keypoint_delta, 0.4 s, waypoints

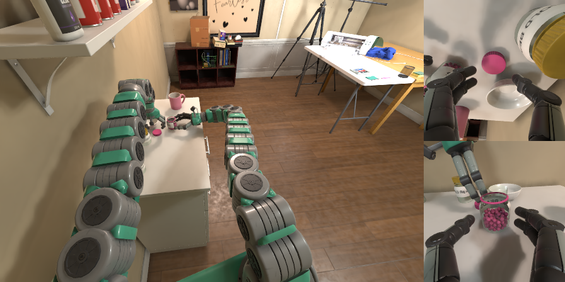R -207 638 836, -98 19 -10, -10 0 99, 70, tips 0 -44 146, 12 43 147, -12 43 147. L -323 625 786, -6 96 26, -97 0 -23, 61, tips 0 39 145, 12 -39 147, -12 -39 147. Camera 677, 0 68 73, 100 0 0

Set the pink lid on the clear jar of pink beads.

R480508497499497505500496496t500501500i500499500m500499500 L499530502511500500489500495t500492500i500508500m500508500
